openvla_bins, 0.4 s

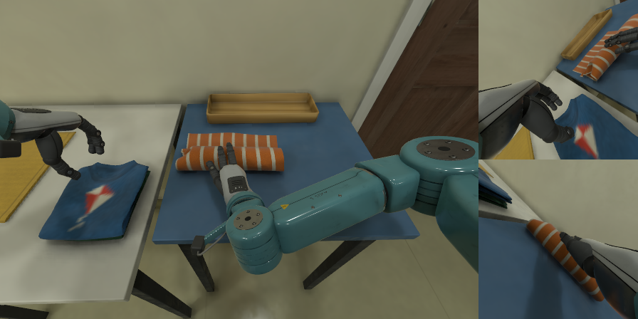R -21 72 498, -6 31 95, -15 -94 29, 31, tips 56 104 74, 27 145 95, 5 154 101. L -296 1 395, 0 67 74, -16 73 -67, 49, tips 15 -15 124, 21 -79 125, 4 -79 125. Base. Head 1 48. Camera 423, 0 -67 -74

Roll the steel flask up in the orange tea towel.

128 114 141 128 129 129 74 128 128 128 128 127 129 127 128 128 128 128 128 128 128 128 132 128 128 128 128 128 128 128 128 128 128 128 128 128 128
